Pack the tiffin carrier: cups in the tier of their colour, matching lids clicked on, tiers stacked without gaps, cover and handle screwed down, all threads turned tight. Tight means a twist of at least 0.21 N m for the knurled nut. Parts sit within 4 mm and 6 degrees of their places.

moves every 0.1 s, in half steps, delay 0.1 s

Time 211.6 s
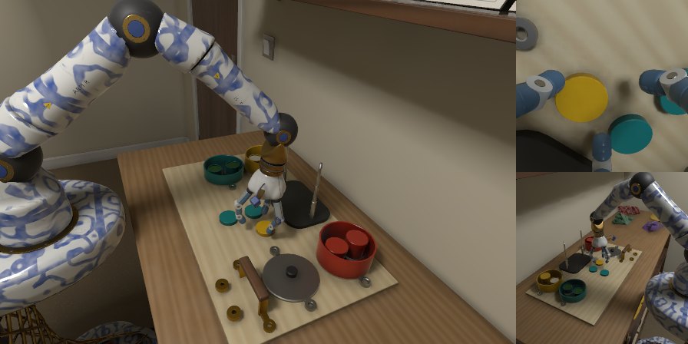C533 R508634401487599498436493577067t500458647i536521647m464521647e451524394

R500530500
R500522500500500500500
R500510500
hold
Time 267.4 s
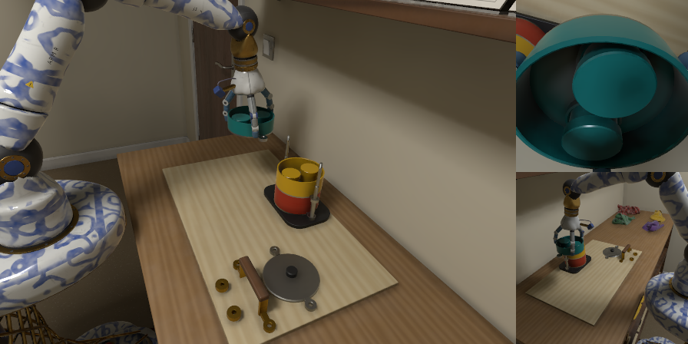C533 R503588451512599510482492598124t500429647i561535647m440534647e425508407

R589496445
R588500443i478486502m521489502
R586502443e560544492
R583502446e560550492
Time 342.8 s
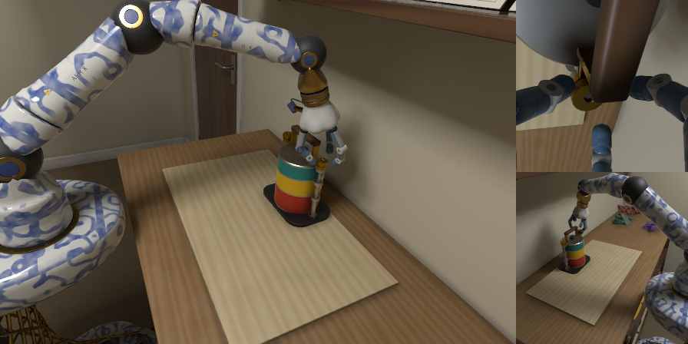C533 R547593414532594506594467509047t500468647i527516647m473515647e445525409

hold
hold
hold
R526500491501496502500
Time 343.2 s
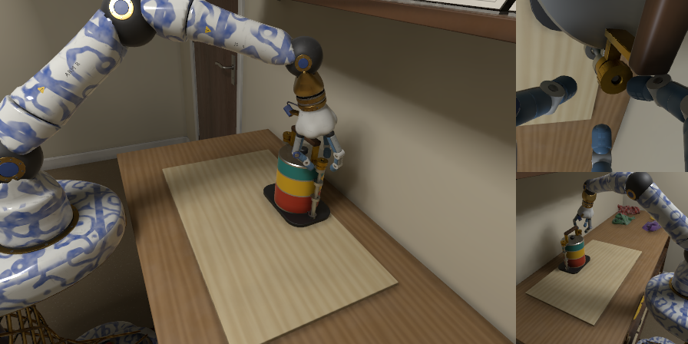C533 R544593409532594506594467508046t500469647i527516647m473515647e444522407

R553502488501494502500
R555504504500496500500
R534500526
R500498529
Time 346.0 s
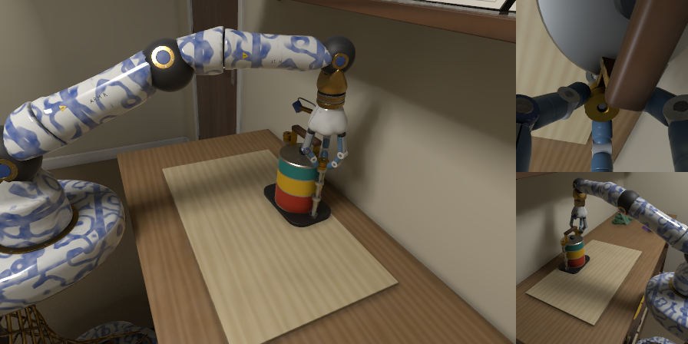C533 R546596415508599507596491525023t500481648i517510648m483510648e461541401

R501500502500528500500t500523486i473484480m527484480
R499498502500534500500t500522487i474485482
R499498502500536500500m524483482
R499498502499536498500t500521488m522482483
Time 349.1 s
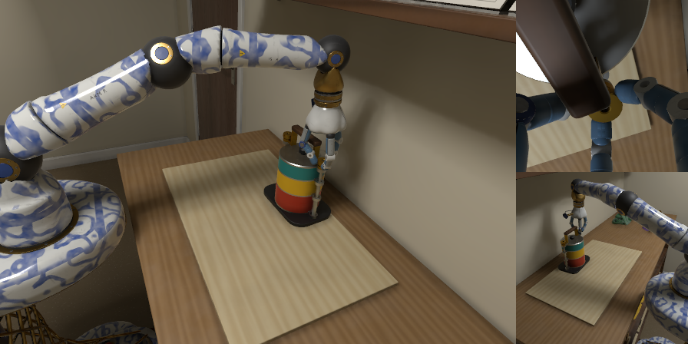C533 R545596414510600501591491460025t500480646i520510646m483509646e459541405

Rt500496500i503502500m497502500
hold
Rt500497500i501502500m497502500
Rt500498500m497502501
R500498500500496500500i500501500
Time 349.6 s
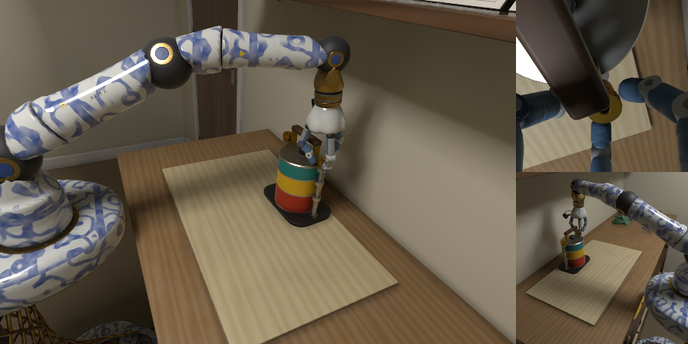C533 R545596414510600501591491460031t500476646i522511646m480510645e459541405

R501498502500474500500t500498501m498502501
R502496501500452500500
R502496499500442500500i500501500
R501498498500440500500
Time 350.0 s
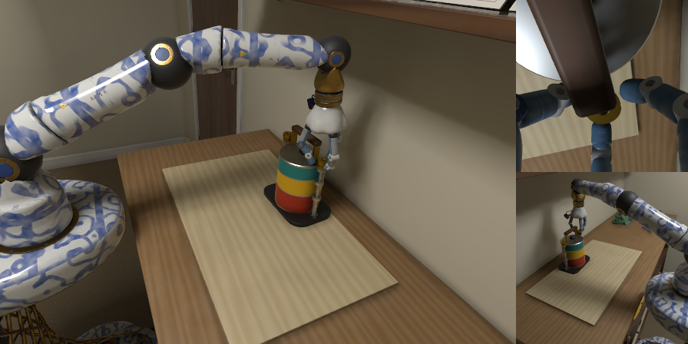C533 R546596415509600502597491477035t500474647i522512646m478512646e459541404

R500500500502440499500
R500500500502446499500
R500500500502468499500
hold
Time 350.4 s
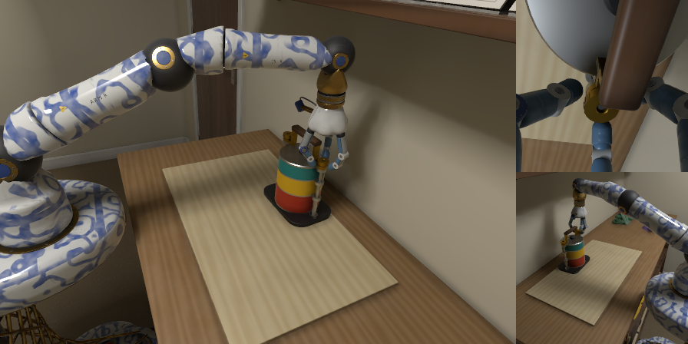C533 R546596415508599507597491521036t500474647i522513646m478513647e460540401

R500500500500500500500
hold
R498498499t500504500i498498500m503499500
Rt500510500i493496500m508496500
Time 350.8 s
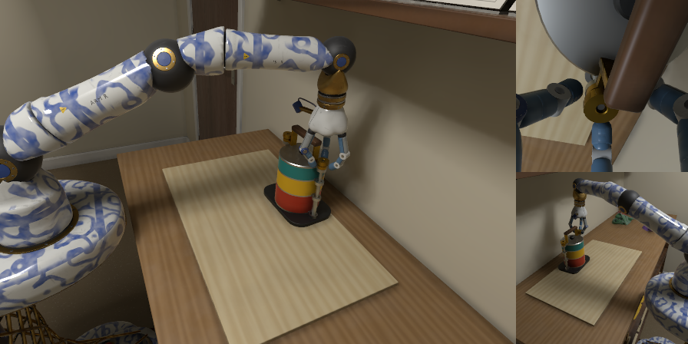C533 R546596415508599507596491525036t500474647i522513646m478513647e461541400

R498498499498500501500t500513500i490494500m510494500
Rt500504500i495497500m505497500
R500500500500504500500t500507496i492495495m508495495
R500500500500518500500t500515490i482489487m518489487
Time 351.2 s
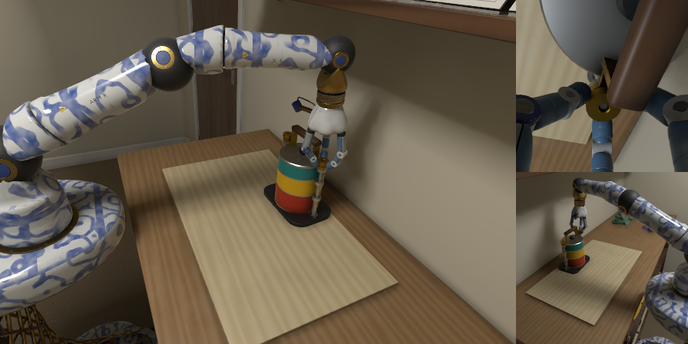C533 R545596415508600507596491525024t500481648i517510648m483510648e460540401

R500500500499530498500t500522486i474485480m526484480
R500498500499534498500i474486482m525485482
R500496500500534500500t500520489i474489484
R500496500500536500500t500517491i477492487m519485486
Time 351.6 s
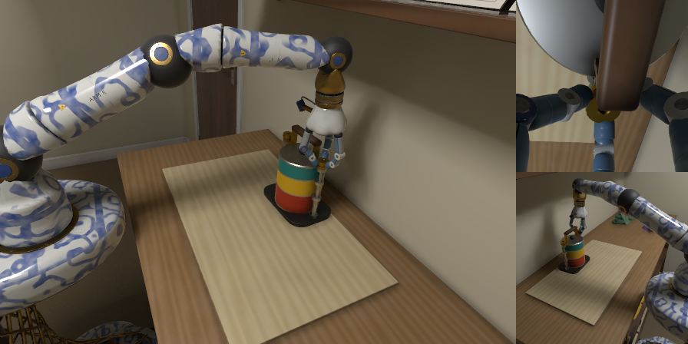C533 R545596415509599505600491504020t500483645i518506645m486511645e459539402

R500496500499536498500t500514493i479495489m515485489
R500496500499536498500t500516492i475495487m517482487
R500496500500536500500t500518491i472495485m519480485
R500496500500536500500t500519490i470496484m520478483
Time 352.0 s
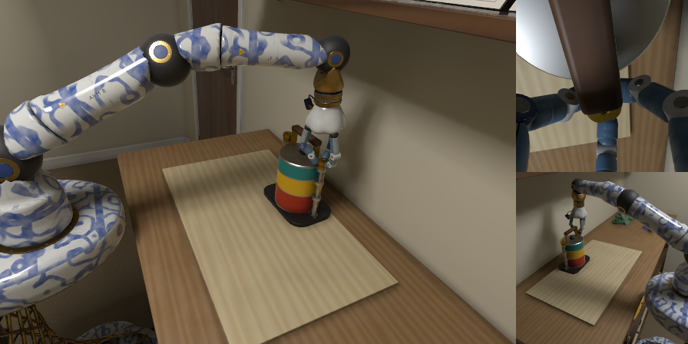C533 R545596415510599502597490477020t500483645i518504645m487513645e458539404

R500496500500534500500i470497484m519477483
R500496500500520500500i470498484m519476483
Ri470499484m518475483
R499496498499502498500
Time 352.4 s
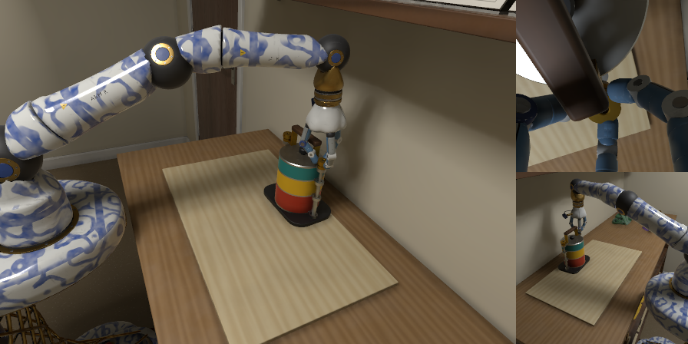C533 R545596415510600500591491460020t500483645i518503645m487514645e459540405

Ri469500484m518474482
hold
Rt501519490i469502484m518472482
hold
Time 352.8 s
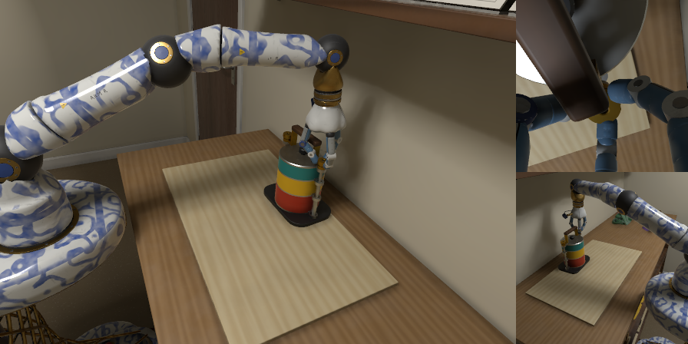C533 R545596415510599500591490460020t500483645i518504645m487513645e458540405

hold
Rt501519490i469502484m518472481
hold
hold
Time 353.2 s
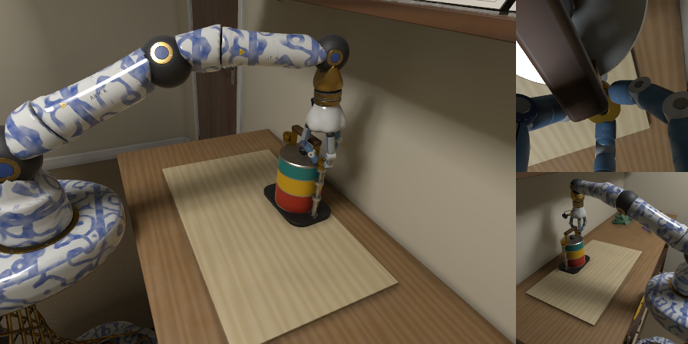C533 R546596415510599500591490460020t500483645i517505645m485512646e458540405

Rt501519490i469503484m518472481
hold
hold
hold
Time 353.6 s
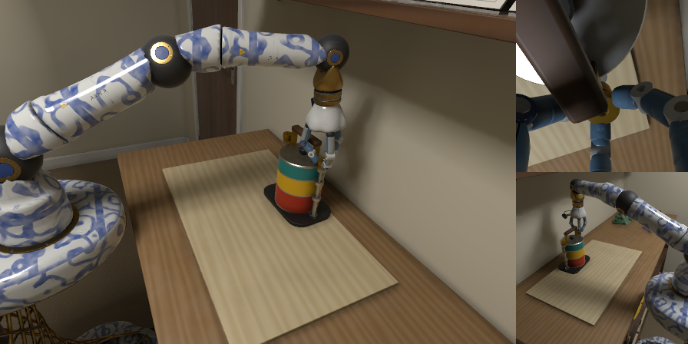C533 R546596415510599500591490460020t500483645i514510645m481507646e458540405

Rt501518490i473497484m525480481
hold
Ri474495485m526482481
hold
hold
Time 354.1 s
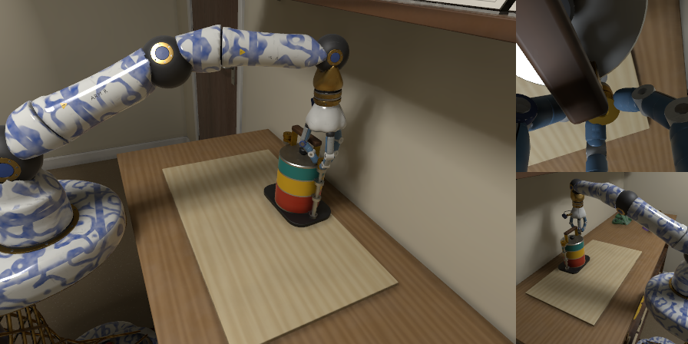C533 R546596415510599500591490460021t500483645i513511645m480505646e459540405

R499498498500500500500i475494485m527484481
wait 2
Ri475493485m528485481
R499498498500500500500
Ri476492485m528486481
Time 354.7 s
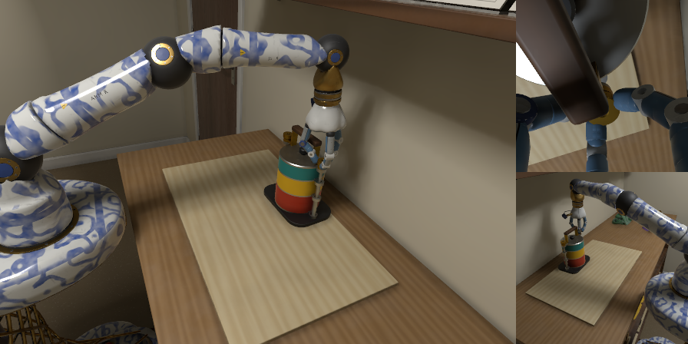C533 R546596415510599500591490461020t500483645i513511645m480506646e459540405

hold
Ri476491486m529486481
Rt500512494i483493491m522490488
Rt500504499i495498498m507497498
Rt500499500i500501500m499500500
Rt500499500i501501500m499500500
R499500498t500498499i501501499m499500499
Rt500498499i501502499m499501499
Rt500497500i502502500m497502500
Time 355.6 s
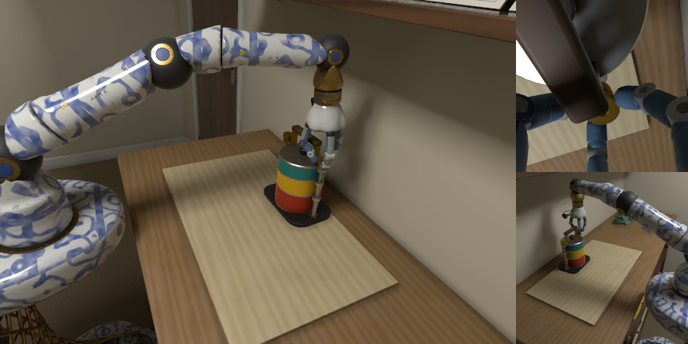C533 R546596415510599499591490461025t500481645i515512645m478507646e459541405

Rt500497500i502502500
Rt500498500m499501500
Rt500498501i503500501m501502501
Rt500497501i504500501m501503500
Ri504499501m501503500
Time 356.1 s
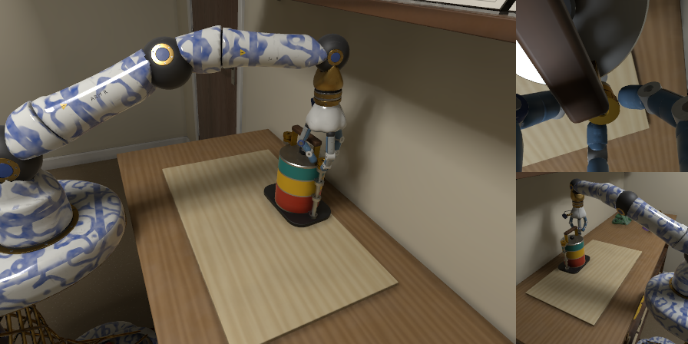C533 R546596415510599499591490461031t500477645i518514645m476509646e459541405

hold
Ri502500501
Rm500501501
R500500500500496500500m500501500
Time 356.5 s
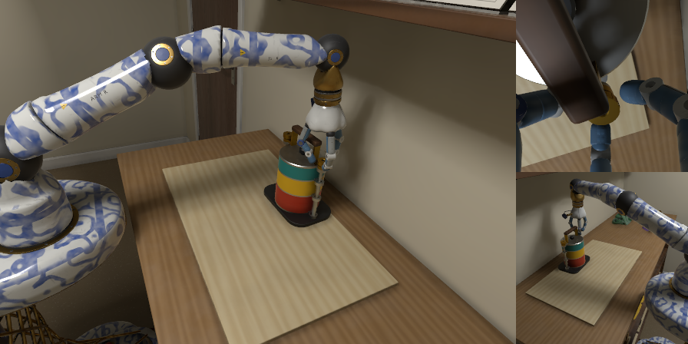C533 R546596415510599499591490461035t500475646i522513646m477512646e459541405

R499498498502472499500
R499496496502446501500t500499501
R499498496501434502500
R501500498500432500500
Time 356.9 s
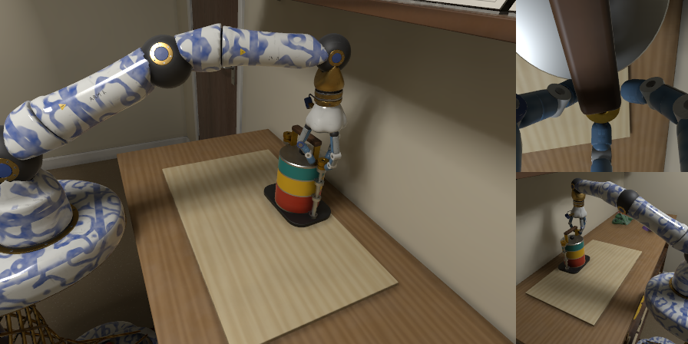C533 R545596415509600503599491487036t500474647i522513647m477513646e459540403

R499500498500432500500
R499498498500438500500
R499500498500464500500
R500502500502488499500
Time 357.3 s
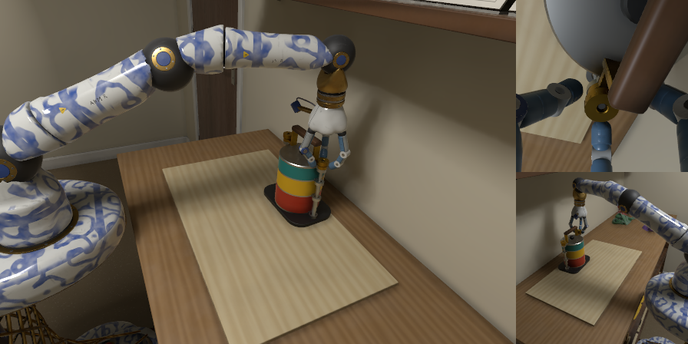C533 R546596414507600507594491533036t500474647i522513647m477513646e461540400

hold
hold
Rt500504500i497498500m502499501
R500498500t500510500i492495500m507496501
Rt500513500i489493500m510495500
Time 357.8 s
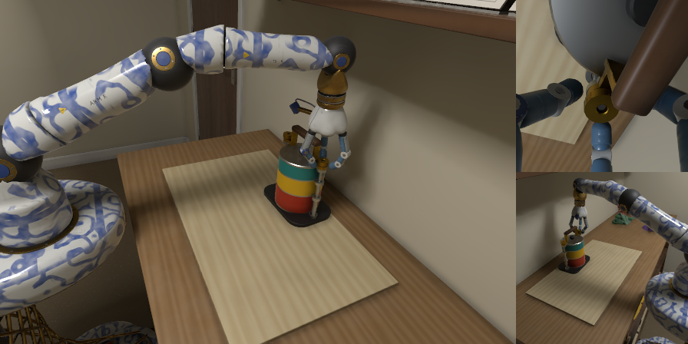C533 R546596415507599508593490535035t500475647i522513647m477513646e461540399

R499500498500502500500t500506500i494496500m511494500
R500500500500516500500t500502499i498499499m502499499
R502502499500530500500t500511494i488492493m512493493
R500502500500534500500t500520489i477487485m522486485
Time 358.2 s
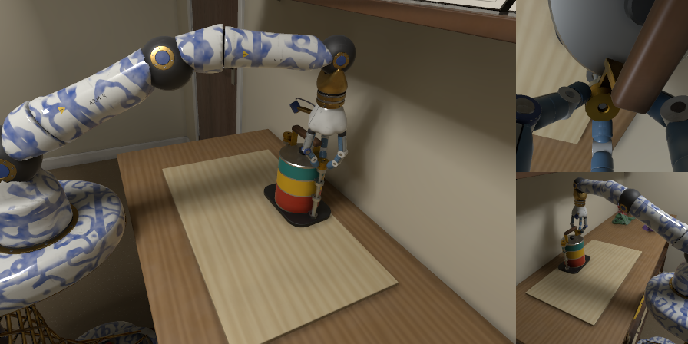C533 R545595415508599507595490530023t500481648i517510648m483510649e460539400

R500500500500536500500t500526485i470484478m528482479
R500498500500536500500t500524486i469486479
R500498500500536500500i469488480m525480481
R501496502500536500500t500523487i468490480m523478481
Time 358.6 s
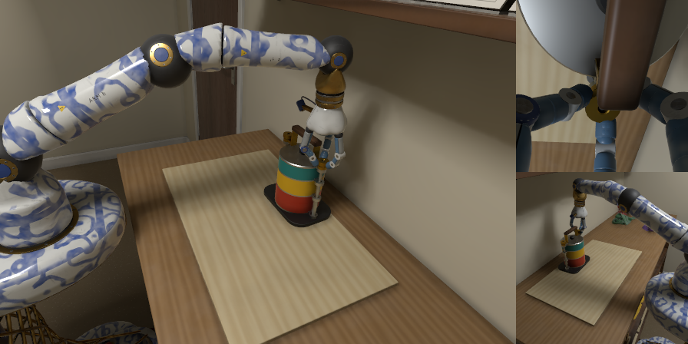C533 R545596414509599505599491504020t500483646i518505646m487512646e459539401

R501496502498536501500i467492480m522476481
R500498500500536500500
R500498500499534498500i466494480m521474481
R502496499499522498500
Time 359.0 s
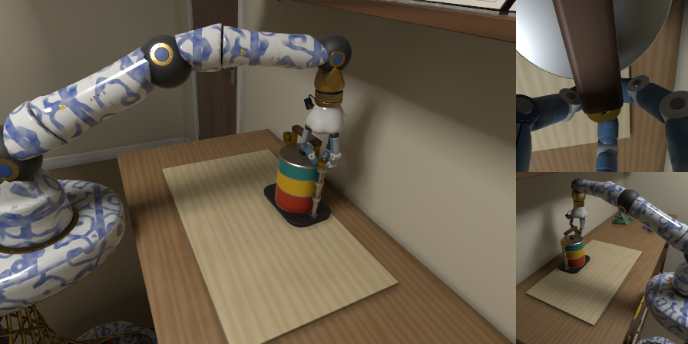C533 R545596415510600502597491478020t500483646i518504646m487514646e459539403

Rt501523488i465496480m521473481
hold
Rt501523488i465497480m521472480
Rt501525486i463495477m523471477
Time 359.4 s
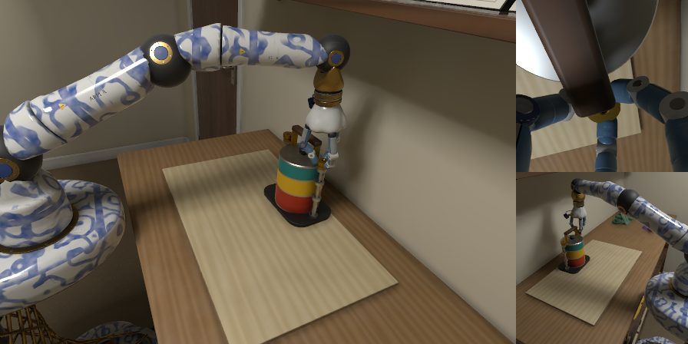C533 R545596415510599501595491469020t500483646i517504646m486513647e459539403

R499498498t501527484i461494474m525470474
Rt501527484i461494474m526470474
Rt501527484i461495474m526469474
R499498498500502500500
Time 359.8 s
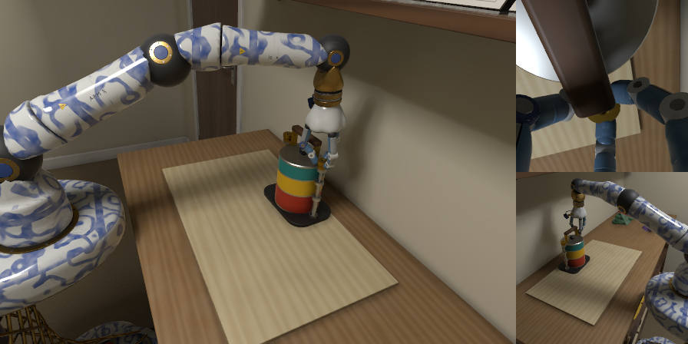C533 R545596415510599501595491469019t500483646i517505646m486512647e459539404

hold
Rt501527484i460495474m526468473
Rt501527484i460496474
Rt501527484m526468473
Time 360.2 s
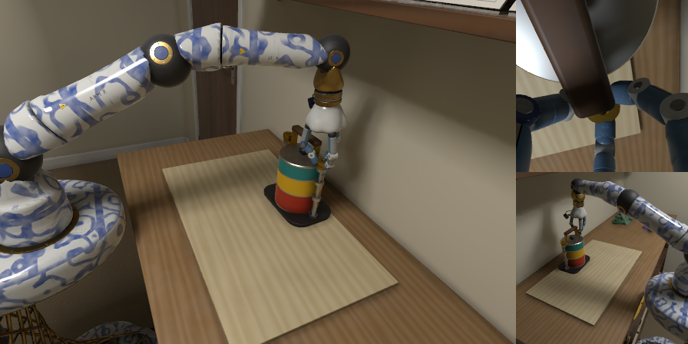C533 R545596415510599501595491469019t500483646i516506646m485512647e459539403

Rt501527484
Rt501527484i461495474
Rt501526484
Rt501526484
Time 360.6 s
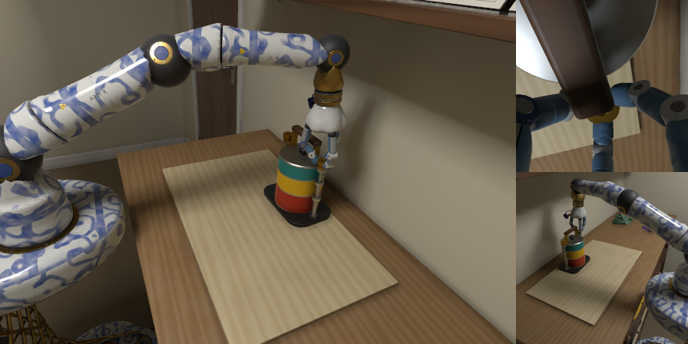C533 R546596415510599501595491470019t500483646i515507646m483511647e459539404

Rt501526484i462495474
Rt501526484
Rt501526485m528469472
Rt501526485i462496474
Rt501526485m528468472
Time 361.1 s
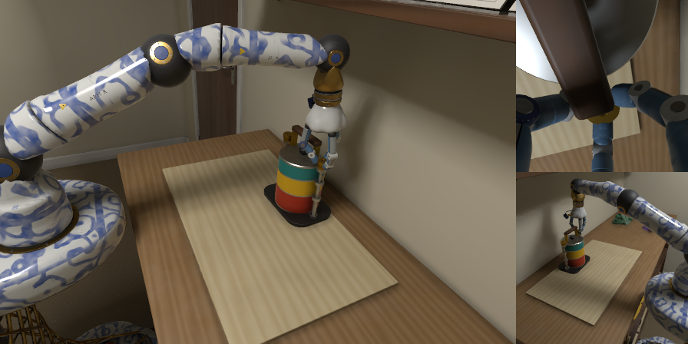C533 R546596415510599501595491470019t500484646i515508646m483511647e459539404

Rt501526485
Rt501526485m528469472
Rt501526485i462495475
Rt501526485
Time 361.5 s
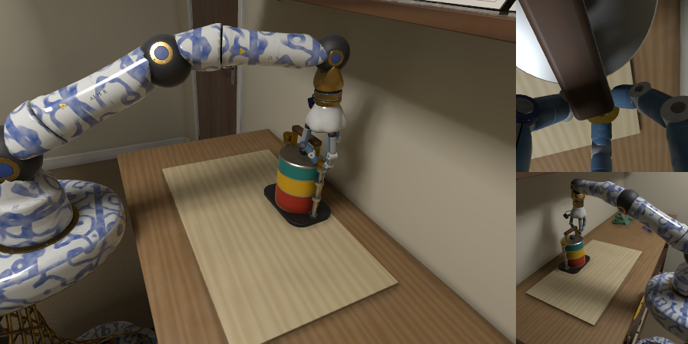C533 R546596415510599501595491470019t500484646i514509646m482510647e459539404

Rt501526485
Rt501526485
Rt501525485i463495475
Rt501525485
Rt501525485m529470471
Rt501525485
R499498498500500500500t501525485
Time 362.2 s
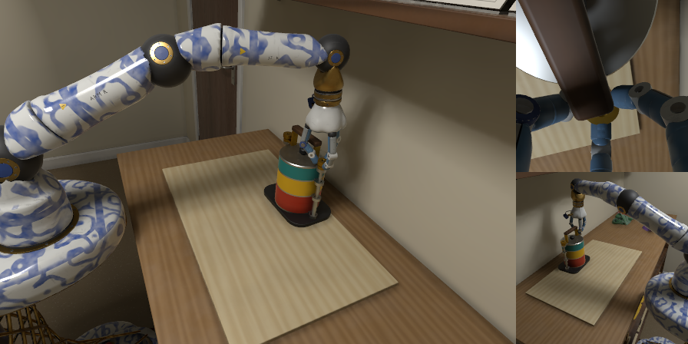C533 R546596415510599501595491470019t500484646i514509646m482510647e459539404

Rt501525485
Rt501525486
hold
R499498498500500500500
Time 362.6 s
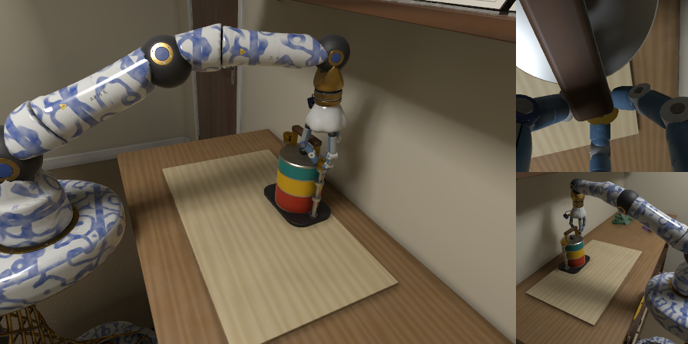C533 R546596415510599501595490471020t500484646i513509646m481509647e459539404

hold
Rt501525485i465495476m531471471
hold
Rt501524487i466493477m532474472
Rt500512494i483495491m517487490
Rt500499500i499500500m500499500
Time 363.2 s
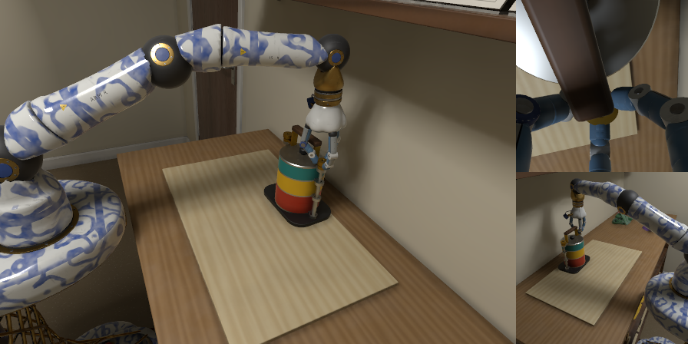C533 R546596415510599501596490472020t500484646i512509646m481509647e459540404

Ri500501500m499500500
Rt500499500i500502500m498500500
Rt500499499i500502499m498500499
R500500500t500497500i501503499m497500500
Rt500490499i509506499m493504499
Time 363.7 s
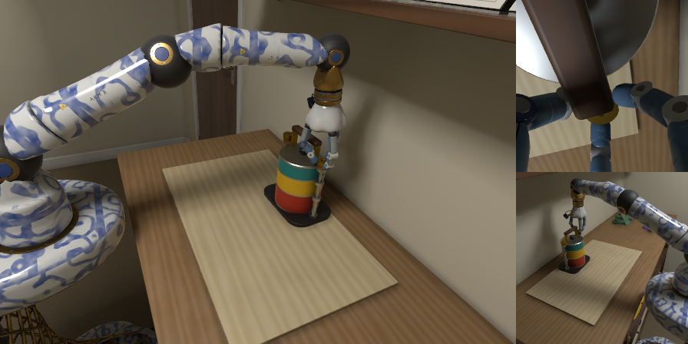C533 R546596415510599501595490471025t500481647i516510647m479511647e459540403

Rt500488500i513507499m493505499
Rt500491500i510504500m496504499
Rm499502500
Ri501500501
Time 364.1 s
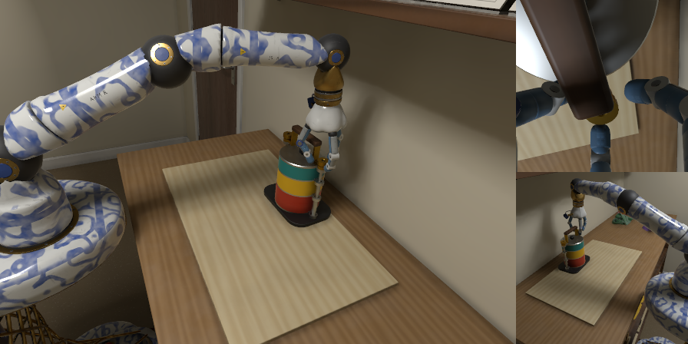C533 R546596415510599501595490471045t500469646i526516646m473514646e459540403

hold
R501488496500504500500
R503470487
R490470470500502500500
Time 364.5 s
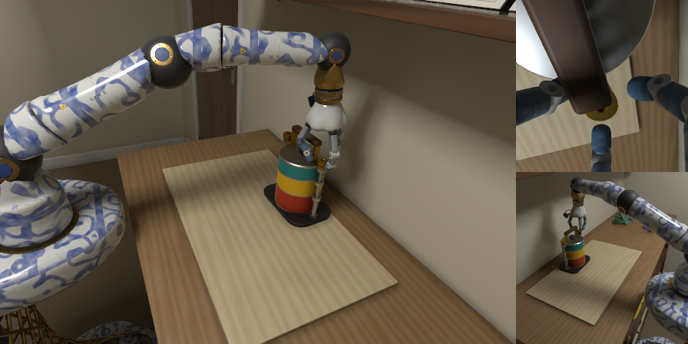C533 R546594415510599501595490469047t500469646i527516646m473515647e459540403

R466486451
R440494456502494499500
R419496477501482498500
R422498503499474498500
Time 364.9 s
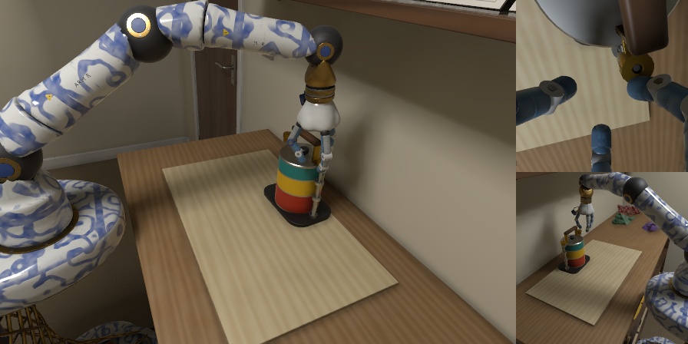C533 R537591406511599503596490472046t500469646i527516647m473515647e451528403

R441498528499468498500
R460500542501466498500
R469500546501466498500
R471498547501464498500
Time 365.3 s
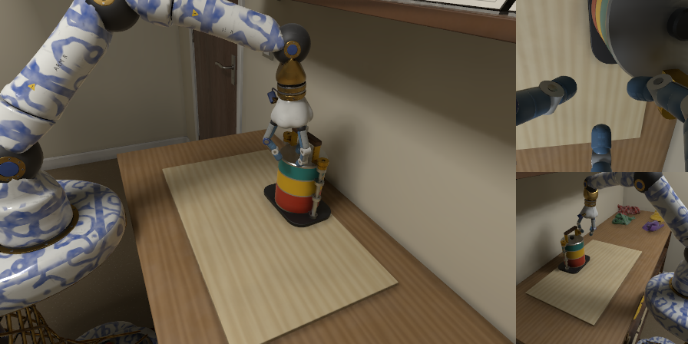C533 R525591412513599506599487495046t500469646i527516647m473515647e438515404

R472498549501466496500
R471498547503466495500
R471500547503466495500
R471500547502466493500
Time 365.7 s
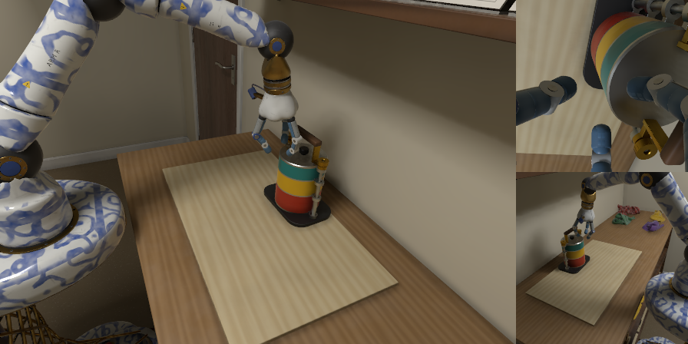C533 R519591423514598511596484522046t500469646i527516647m473515647e432511404

R471498547500466494500e477488506
R471498547500466494500
R473500547502466493500
R473500547502466491500
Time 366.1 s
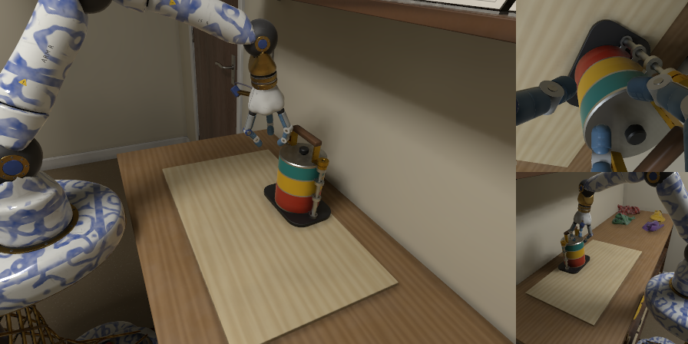C533 R512591434516597516586478546046t500469646i527516647m473515647e427508405

R474498549502466491500
R488498555500468492500
R511500561500470492500
R538502562500476494500
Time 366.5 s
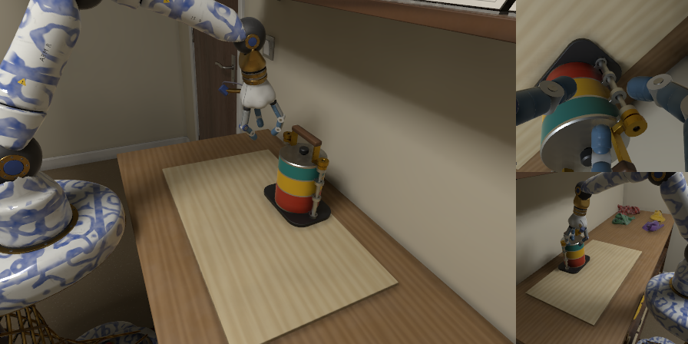C533 R509591445518596520571473566046t500469646i527516647m473515647e424507405

R564502553501486496500
R568508527
R548514495
R526510482502500499500
